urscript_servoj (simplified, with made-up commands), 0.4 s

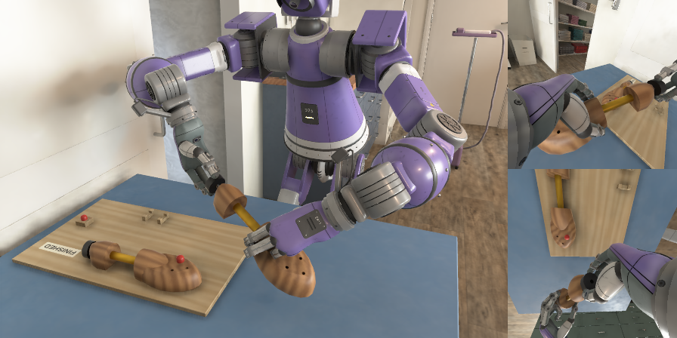R joints 102 37 -74 94 -85 71 -9, 555 -8 201, 33 86 -38, -31 -28 -91, 33, tips 15 22 124, 24 70 125, 6 70 125, -10 43 56. L joints 83 37 -50 61 108 -65 -4, 609 140 141, -32 -64 -70, -91 42 3, 55, tips 16 -11 124, 24 -80 125, 7 -82 125, -10 -43 55. Torso joints 441. Base. Camera 1166 415 559, -80 -43 -41, -47 88 -1
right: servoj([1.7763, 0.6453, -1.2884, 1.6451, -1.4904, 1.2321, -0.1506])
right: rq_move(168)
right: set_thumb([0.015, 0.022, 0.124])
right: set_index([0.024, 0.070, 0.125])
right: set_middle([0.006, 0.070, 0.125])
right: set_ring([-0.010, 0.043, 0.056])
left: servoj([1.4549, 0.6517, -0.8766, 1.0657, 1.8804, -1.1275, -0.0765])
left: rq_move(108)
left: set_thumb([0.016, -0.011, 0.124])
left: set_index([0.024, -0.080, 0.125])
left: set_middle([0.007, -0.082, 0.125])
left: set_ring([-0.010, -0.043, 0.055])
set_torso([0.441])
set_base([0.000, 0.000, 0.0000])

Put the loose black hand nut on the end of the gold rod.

right: servoj([1.7773, 0.6468, -1.2880, 1.6552, -1.4922, 1.2319, -0.1417])
right: rq_move(209)
right: set_thumb([0.016, 0.036, 0.121])
right: set_index([0.023, 0.063, 0.123])
right: set_middle([0.006, 0.064, 0.123])
left: servoj([1.4555, 0.6525, -0.8758, 1.0662, 1.8826, -1.1294, -0.0758])
left: rq_move(147)
left: set_thumb([0.023, -0.068, 0.102])
left: set_index([0.020, -0.048, 0.117])
left: set_middle([0.006, -0.054, 0.117])
